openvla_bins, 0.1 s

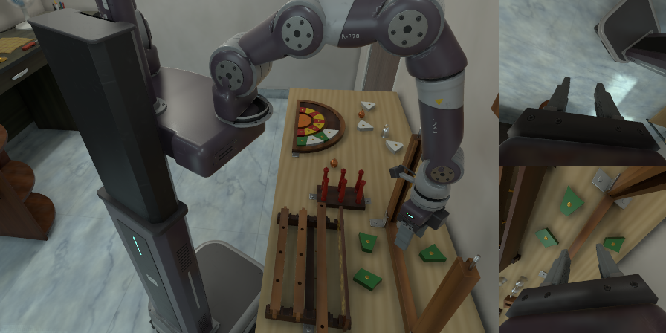R 370 162 764, 4 75 66, 81 -40 42, 50. L -405 -223 1207, 4 76 65, 5 64 -76, 47. Base. Camera 745, -4 -76 -65

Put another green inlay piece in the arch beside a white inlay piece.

143 134 128 128 145 142 135 128 128 128 128 128 128 127 128 128 128
